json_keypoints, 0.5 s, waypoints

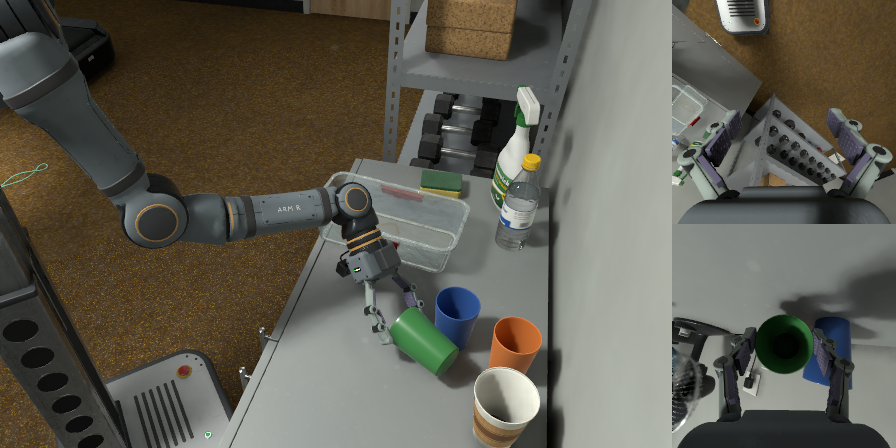R 488 -485 934, 5 -75 -66, 96 21 -17, 71. L 403 337 1340, 0 0 -100, 0 100 0, 106. Camera 119 -948 1678, 35 67 -66, 88 -47 -1
{"right": {"points": [481.8, -395.4, 1013.9, 443.7, -494.9, 942.2, 531.8, -475.4, 926.8]}, "left": {"points": [403.7, 337.4, 1460.2, 403.3, 400.4, 1340.2, 403.3, 274.4, 1340.2]}}

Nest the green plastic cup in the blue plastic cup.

{"right": {"points": [451.5, -402.9, 1196.6, 436.8, -491.4, 1106.8, 511.1, -455.7, 1097.8]}, "left": {"points": [402.6, 337.1, 1460.5, 402.6, 400.2, 1340.5, 402.5, 274.2, 1340.5]}}
